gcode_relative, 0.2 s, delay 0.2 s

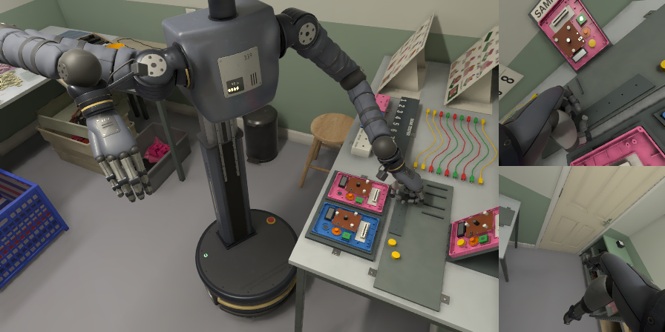R 330 -370 1266, 0 0 -100, 100 0 0, 96, tips 15 -12 123, 21 106 124, 4 106 125, -13 107 122, -28 104 102. L 472 389 818, -1 0 -100, -85 -53 0, 9, tips 18 -30 106, 18 -64 108, 6 -43 74, -10 -41 66, -21 -39 60. Base. Camera 900 -399 1740, -65 33 -68, 51 86 -7

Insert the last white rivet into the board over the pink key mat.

T2 G91 G1 X-0.3 Y-0.1 Z-1.0 A0.0 B0.0 C0.0 S9.0
